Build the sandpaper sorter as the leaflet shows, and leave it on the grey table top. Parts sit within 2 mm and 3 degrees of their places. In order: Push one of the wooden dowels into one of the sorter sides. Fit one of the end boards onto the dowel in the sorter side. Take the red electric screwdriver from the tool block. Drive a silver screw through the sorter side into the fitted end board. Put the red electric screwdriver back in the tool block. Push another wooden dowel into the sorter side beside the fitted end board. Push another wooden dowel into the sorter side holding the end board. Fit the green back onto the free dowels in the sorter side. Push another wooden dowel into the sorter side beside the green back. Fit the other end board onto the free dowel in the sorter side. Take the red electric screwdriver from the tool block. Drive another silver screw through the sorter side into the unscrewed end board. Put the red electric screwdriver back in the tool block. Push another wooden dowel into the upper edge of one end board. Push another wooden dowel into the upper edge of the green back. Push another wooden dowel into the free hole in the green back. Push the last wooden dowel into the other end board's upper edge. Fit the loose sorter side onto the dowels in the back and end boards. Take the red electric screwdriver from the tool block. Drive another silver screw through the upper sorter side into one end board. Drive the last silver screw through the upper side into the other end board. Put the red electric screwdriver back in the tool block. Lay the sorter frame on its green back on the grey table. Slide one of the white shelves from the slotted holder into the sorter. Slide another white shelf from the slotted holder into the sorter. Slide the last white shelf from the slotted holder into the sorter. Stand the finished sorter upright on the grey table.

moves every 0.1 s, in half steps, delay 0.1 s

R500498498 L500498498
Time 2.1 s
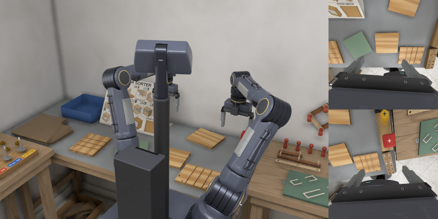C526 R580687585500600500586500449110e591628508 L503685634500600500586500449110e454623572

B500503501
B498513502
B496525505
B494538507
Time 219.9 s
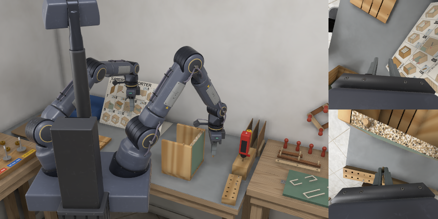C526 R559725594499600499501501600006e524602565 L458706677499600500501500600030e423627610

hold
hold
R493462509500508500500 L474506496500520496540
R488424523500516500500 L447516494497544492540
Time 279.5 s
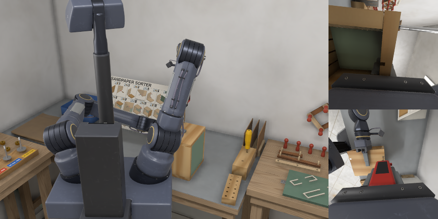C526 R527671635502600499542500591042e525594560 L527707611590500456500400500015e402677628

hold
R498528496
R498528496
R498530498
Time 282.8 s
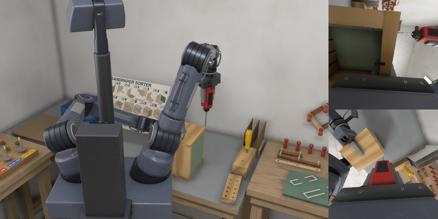C526 R559672617500600499591501541042e530593547 L527707611590501456501400500015e402677628

R582538451500566498500 L498454502496498504500
R582538449500566498500 L489430511491500517500
R584542449500566500500 L482428524487500533500
R588546448498564500500 L470446547482496546500
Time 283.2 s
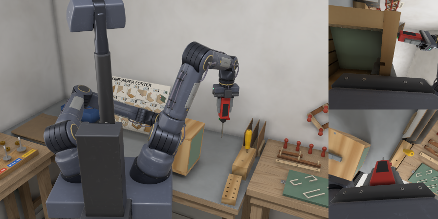C526 R577682607499600499600501492042e531594550 L524695615588516456521403508015e402657627

R588550448498560498500 L461472564480490552500
R582558453500554498500 L456492574481486556500
R565560460500542498500 L456508572483482556500
R538554475500524498500 L458520570485478556500
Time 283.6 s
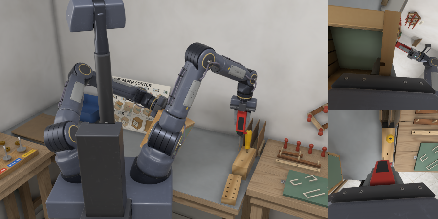C526 R593694599499600498591500459042e535598561 L516695628581543460555419523015e408633618

R511542489500508500500 L457526566485474556500
R500524496500502500500 L455530564485472557500
L457534562489470555500
L457540560491466557500
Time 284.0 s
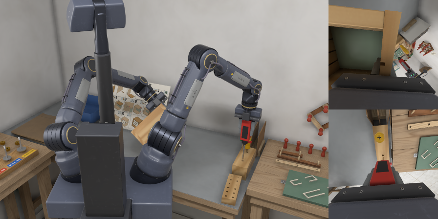C526 R595700598499600498590500456042e537600565 L508702641564570469576450542015e418626612

L459542558493462555500
L457544558495460555500
L457548556498460552500
L456554554502458552500
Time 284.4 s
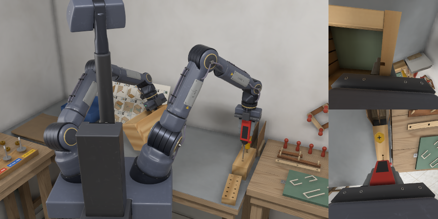C526 R595700598499600498590500456042e537600565 L499715655536592484571484568015e431627608

L456562552504456552500
L462568545506456548500
L463576539508458545500
L472570524507468536500
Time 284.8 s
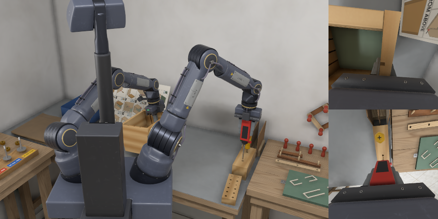C526 R595700598499600498590500456042e537600565 L492729664511599497551497586015e446638606

L481558512504480524500
L488538501499490514500
L492522497
L496508494
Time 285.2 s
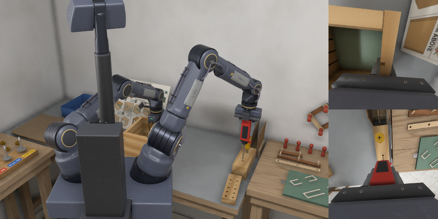C526 R595700598499600498590500456042e537600565 L490739666500600500542500591015e451646606

hold
L496500496
hold
R498498498
R500508504
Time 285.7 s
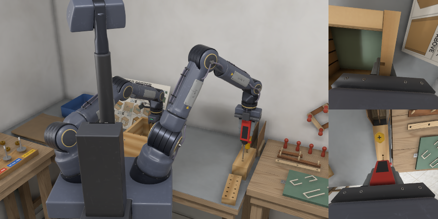C526 R595700598499600498590500456042e537600565 L490739666500600500542500591015e451647607

R503520510
R503532508
R498542502
R496554498
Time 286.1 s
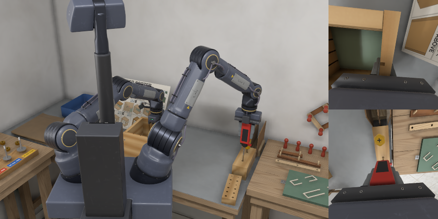C526 R595707599499600498590500456042e540603570 L490739666500600500542500591015e451647607

R498558498
R498544498
R498526498500498500522 L496500496500500500515
R498508498
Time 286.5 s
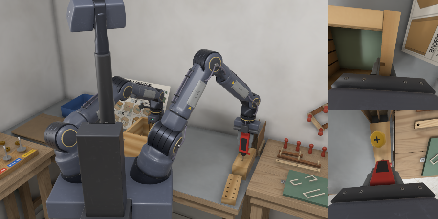C526 R595718599498600497590500457042e543607574 L490739666500600500542500591016e451647606

hold
hold
hold
hold
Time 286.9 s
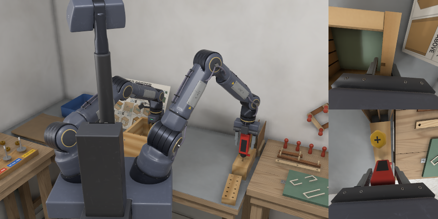C526 R595718599499600498590500457064e543607575 L490739666500600500542500591030e451647606

R498492498 L500496498
R498460498 L500470498
R498422498e474474474 L500436498
R498394500 L498410498500500500500
R501392510 L496404498
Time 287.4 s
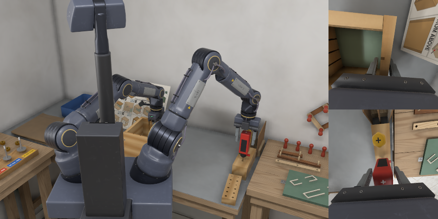C526 R595704599499600498590500457064e538602569 L490728666500600500542500591030e450641605

R517428555504502498500 L498414498
R531474602506502497460 L500436498
R537512627508500495460 L500468500
R539530629510500495460 L498490500
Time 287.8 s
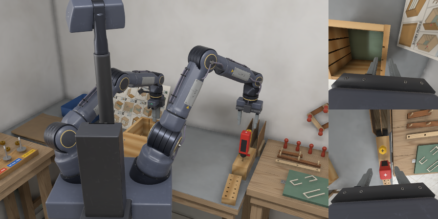C526 R601696618501600501590500456064e540606577 L490715666500600500542500591030e448636603

R537540625512500495500
R536546621513500493460
R536556619511500493473
R533562606510500495500
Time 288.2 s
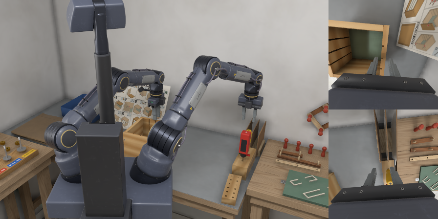C526 R608704641504600508590500456025e547624593 L490715666500600500542500591030e448635603

R520562571508500497500
R509554533506500497500
R503530510
R500508500
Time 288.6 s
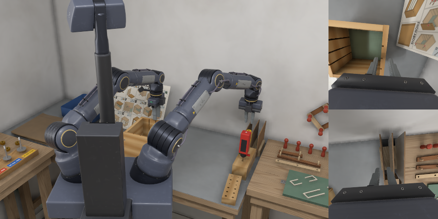C526 R612717655506599512590500456020e551636599 L490715666500600499542501591030e448635603

hold
hold
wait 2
R498496496
hold
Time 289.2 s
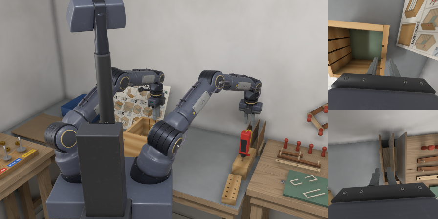C526 R613717655506599512590500456020e551636599 L490715666500600499542501591030e448635603

hold
hold
R498518502
R500540504
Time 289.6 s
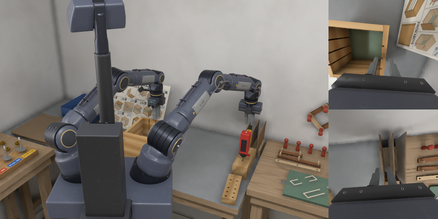C526 R613718655506599512590500456020e551636599 L490715666500600499542501591030e448635603

R500558502 L498498498
R498562498
R496558498
R496550498
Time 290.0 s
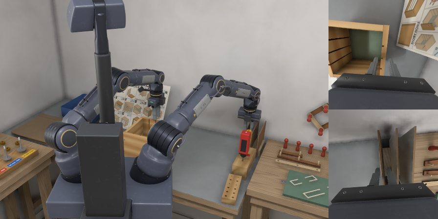C526 R613733655506599512590500456020e553643602 L490715666500600499542501591030e448635603

R498536498
R498526496502500500480
R498510498
hold
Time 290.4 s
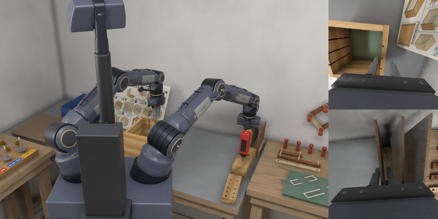C526 R613738655506599513590500456014e554646602 L490715666500600499542501591030e448635603

hold
hold
hold
R498492496 L492496499
R498468498e492490503 L464486507
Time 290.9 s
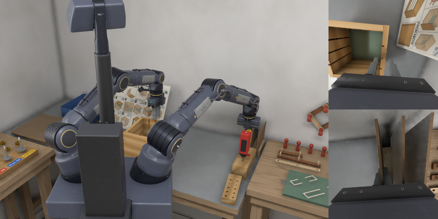C526 R613738655506599513590500456003e554646602 L490715666500600499542501591030e448635603

R496440498 L433474518
R486430497 L404478528
R469438493 L384488534
R437446491 L376498535
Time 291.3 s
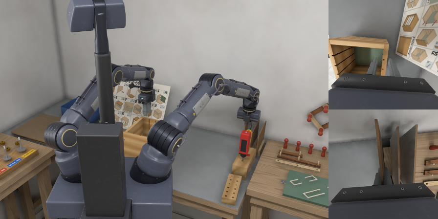C526 R610725655506599513590500456003e550637601 L472711672500600499542501591030e438628605

R407448488 L375502537
R390452485 L376506535
R386456484 L376506535
R386460484500498500500 L380510534
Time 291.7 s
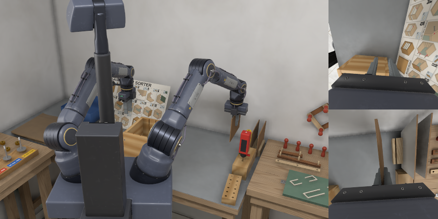C526 R585715652506599513590500456003e537618596 L442713681500600499542501591030e425625610

R382462484 L381510536
R382462484500500500500 L402508528
R382464484500500500500e435450465 L429506518
R384466482 L463502509
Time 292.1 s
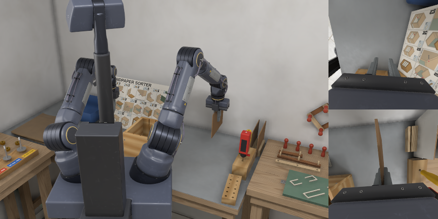C526 R563708649507599514590500457003e523605587 L424715687500600499542501591030e415627614

R384466484500500500500
R384468486
R384470484500498500500
R384470484
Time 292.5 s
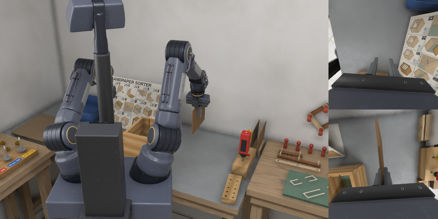C526 R539702646507599514590500457003e512597578 L423715687500600499542501591030e414628614

R380470484
R380470484502500500500
R382472484e451486470
R384476484
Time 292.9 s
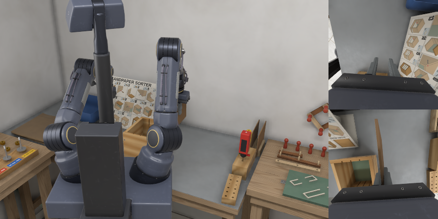C526 R513695643507599515590500457003e503593570 L423715687500600499542501591030e414628614

R384482484
R394492485
R415504487
R449520492
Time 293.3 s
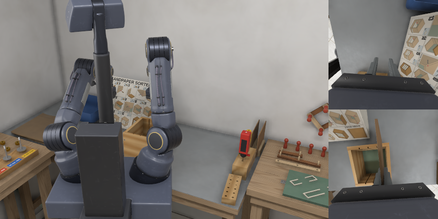C526 R489695640508599515590500457003e493592567 L423715687500600499542501591030e414628614

R480532496
R498524498
hold
hold
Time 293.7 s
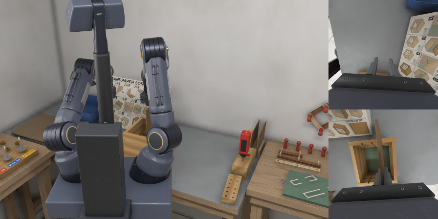C526 R488699640507599515590500457003e491593569 L423715687500600499542501591030e414628614

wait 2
R500498498
L502500498
R502500498
hold
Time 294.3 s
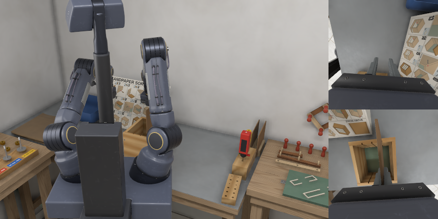C526 R488699640507599515590500457003e491593569 L423715687500600499542501591030e414628614

R500498498
hold
R500498498
R498506498502498498500
R496512498504498498500
R498514498
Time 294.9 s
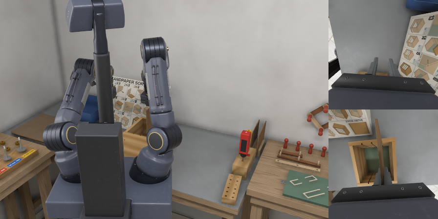C526 R488700640508598516591500458003e490593569 L423715687500600499542501591030e414628614

R500512498
R502506498500498500500
R502502496500496500500
R504502496502496500500
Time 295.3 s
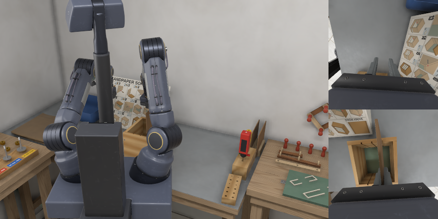C526 R488702640507598516591500459003e490594570 L423715687500600499542501591030e414628614

R506502496502496500500
R506502496502496498500
R504502496502496498500
R499500494
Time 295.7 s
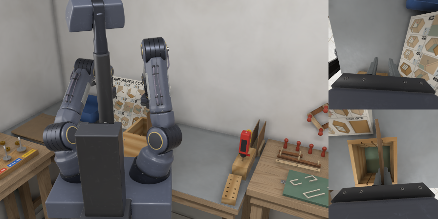C526 R488702640506598517592501461003e491593570 L423715687500600499542501591030e414628614

R497502492500500498500
R497504492496502498500
R497504494494502501500
hold
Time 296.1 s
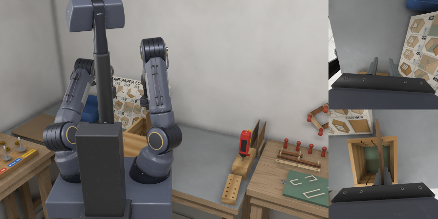C526 R488703639507598516592500460003e490594571 L423715687500600499542501591030e414628614

R499500494496502502500
R499500494496504502500
R501500494
R501500494498504502500
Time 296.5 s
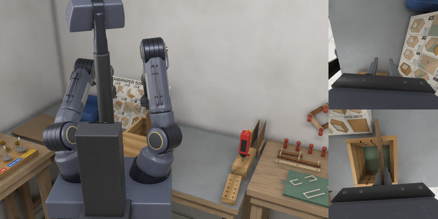C526 R488703639507599516591500459003e490594571 L423715687500600499542501591030e414628614

R501500494498506502500
R501500494496506500500
hold
R500500496498500500500
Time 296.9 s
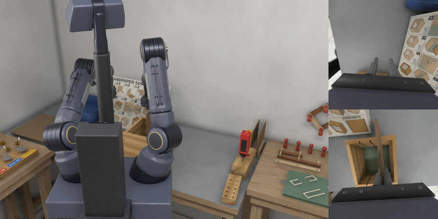C526 R488703639507599515590500457003e490594571 L423715687500600499542501591030e414628614

R498502498498498500500
hold
R498502500498498502500
hold
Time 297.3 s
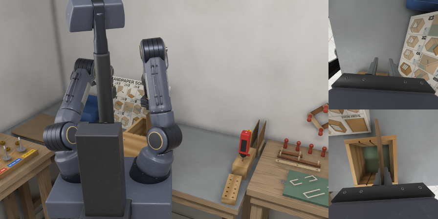C526 R488704639507599514591500458003e490594572 L423715687500600499542501591030e414628614

hold
hold
R500526498
R500556498
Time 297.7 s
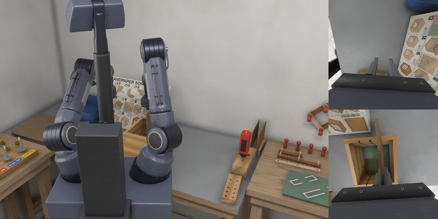C526 R488705639506599513591500458003e490595574 L423715687500600499542501591030e414628614

R500570498 L500498498
R498570496
R498572496
R500572496
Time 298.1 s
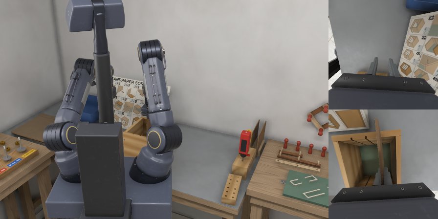C526 R488720639506599513591500458003e486601584 L423715687500600499542501591030e414628614

R500566496
R498554496
R498538496
R498528496502500498515
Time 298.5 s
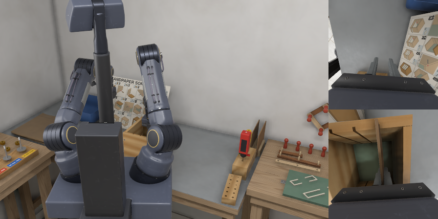C526 R488735639506599513591500458003e484608593 L423715687500600499542501591030e414627614

R500514496
hold
R500500496500498500500
hold
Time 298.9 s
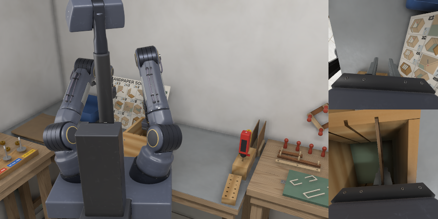C526 R488737639506599513591500458016e483609595 L423715687500600499542501591030e414628614

hold
R500492500
R500462500
R500428500
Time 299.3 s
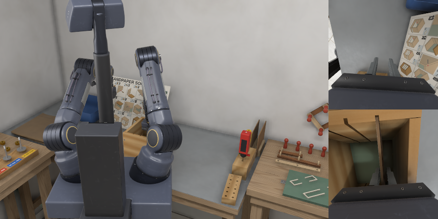C526 R488735639506599513591500459018e484607593 L423715687500600499542501591030e414628614

R500406498
R504404498
R524426500
R550450504
